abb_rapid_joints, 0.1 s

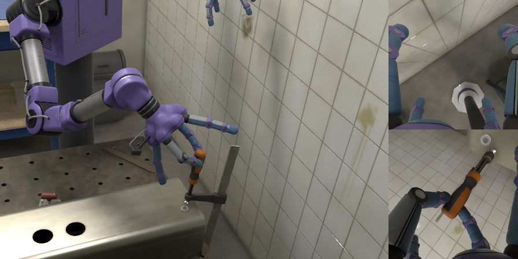R joints 40 29 90 74 -100 -78, 787 -392 297, 71 24 -66, -37 93 -7, 24, tips 0 -21 178, 131 0 169, 1 23 177, -132 0 169. L joints 17 125 130 -96 80 -11, 467 414 412, 41 15 -90, 84 -45 30, 195, tips 0 110 179, 110 0 179, 0 -110 179, -110 0 179. Camera 1282 -1418 1136, -38 75 -55, 86 50 10
T_ROB_R: MoveAbsJ [40.0,29.2,90.3,73.9,-100.3,-78.2], vmax, fine, tool0;
T_ROB_R: g_MoveTo 23.6;
T_ROB_R: Set_thumb [0.0,-20.5,178.1];
T_ROB_R: Set_index [131.3,0.0,168.7];
T_ROB_R: Set_middle [0.9,22.7,177.3];
T_ROB_R: Set_ring [-132.2,0.0,168.6];
T_ROB_L: MoveAbsJ [17.4,125.3,130.1,-96.2,80.0,-10.6], vmax, fine, tool0;
T_ROB_L: g_MoveTo 195.4;
T_ROB_L: Set_thumb [0.0,109.8,178.8];
T_ROB_L: Set_index [109.9,0.0,178.8];
T_ROB_L: Set_middle [0.0,-109.9,178.8];
T_ROB_L: Set_ring [-109.9,0.0,178.8];

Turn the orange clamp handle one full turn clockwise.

T_ROB_R: MoveAbsJ [37.6,24.2,96.5,58.2,-100.8,-66.4], vmax, fine, tool0;
T_ROB_R: g_MoveTo 9.0;
T_ROB_R: Set_thumb [0.0,4.1,162.4];
T_ROB_R: Set_index [123.5,0.0,173.5];
T_ROB_R: Set_middle [-0.2,-11.2,154.4];
T_ROB_R: Set_ring [-124.6,0.0,173.1];
T_ROB_L: MoveAbsJ [17.4,125.2,130.1,-96.4,80.1,-10.7], vmax, fine, tool0;
